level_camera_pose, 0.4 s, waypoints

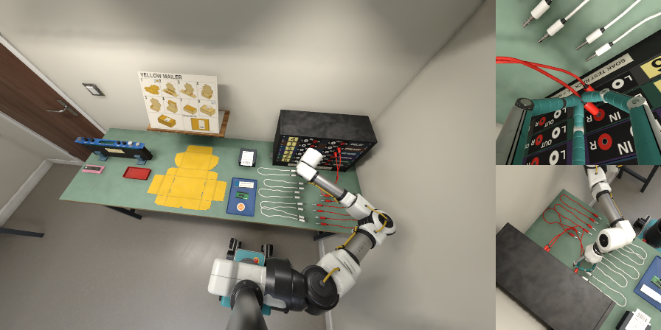R 374 912 530, 26 89 37, -33 -28 90, 0, tips 0 -2 199, 10 6 199, -4 3 201. Base. Camera 1861, 0 86 51, 100 0 0
R593728382526589537467472590000t500500500i500500500m500500500 B500500500

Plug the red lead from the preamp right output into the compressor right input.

R594728383526563573451443566040t500525488i472484485m534480479
